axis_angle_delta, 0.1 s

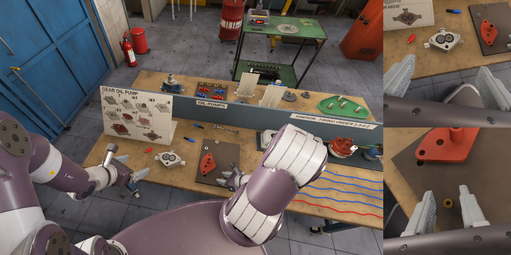R 291 -273 40, 56 33 -76, 52 -85 1, 38. L 358 94 283, 45 -51 -73, -75 -66 -1, 94. Base. Camera 12 -24 904, 58 -18 -79, -30 -95 0

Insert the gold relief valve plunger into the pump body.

right position: 0.0 0.0 0.0; gripper: 0.8
left position: 0.0 0.0 0.0
base: 0.0 0.0 0.0
